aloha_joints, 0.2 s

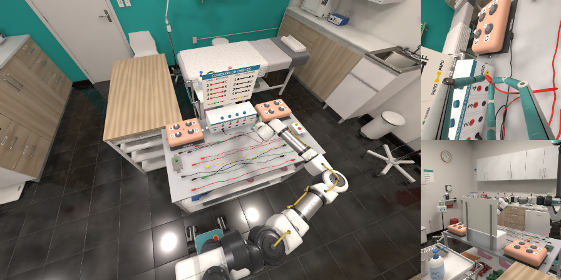R joints 101 77 -93 92 -127 55 52, 717 -554 130, 69 -32 -64, -58 27 -77, 15, tips 0 -22 200, 8 5 201, -8 6 201. Torso joints 260. Base. Camera 148 -30 971, 53 -14 -84, -27 -96 -1
[1.770, 1.338, -1.629, 1.610, -2.212, 0.964, 0.910, 0.08, 0.000, -0.022, 0.200, 0.008, 0.005, 0.201, -0.008, 0.006, 0.201, 0.260, 0.000, 0.000, 0.000]

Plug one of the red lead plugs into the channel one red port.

[1.781, 1.320, -1.631, 1.694, -2.165, 0.934, 0.852, 0.00, 0.000, -0.022, 0.200, 0.000, 0.005, 0.199, 0.000, 0.005, 0.199, 0.260, 0.000, 0.000, 0.000]
